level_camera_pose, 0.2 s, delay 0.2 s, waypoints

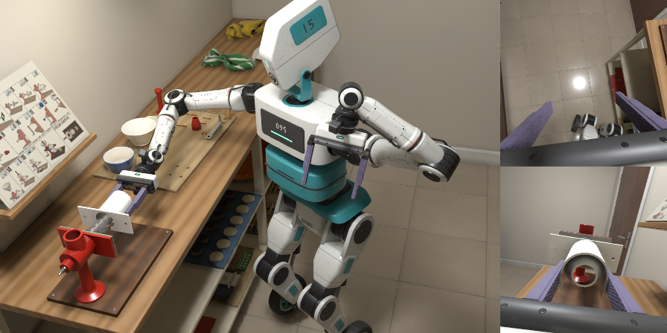R -494 1102 1407, -33 8 -94, -94 0 33, 73. L 151 940 1254, -22 96 -20, -93 -15 33, 128. Base. Camera 1264, -4 56 82, 100 7 0
R376776602467508406406500533073 L538735563478596480407485533128 B500500500

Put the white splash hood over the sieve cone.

R372776588467508406405499533063 L538735563478596481407486535128
